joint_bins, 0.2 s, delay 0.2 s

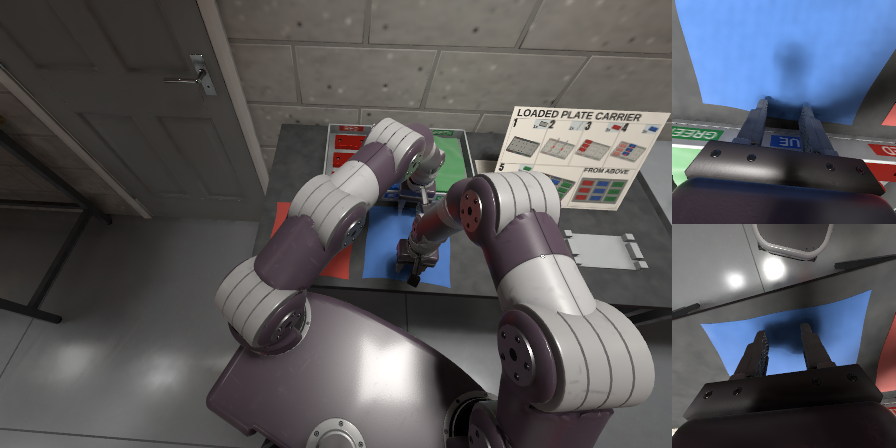R joints -32 36 42 85 0 17 11, 377 6 39, 0 0 -100, -36 93 0, 46. L joints -13 68 9 63 0 41 34, 563 77 39, 0 0 -100, -36 93 0, 46. Torso joints 779. Base. Camera 3 32 819, 44 24 -86, 48 -88 0

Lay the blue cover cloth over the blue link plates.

128 128 128 128 128 128 128 125 128 129 128 127 128 129 128 124 128 128 128 128
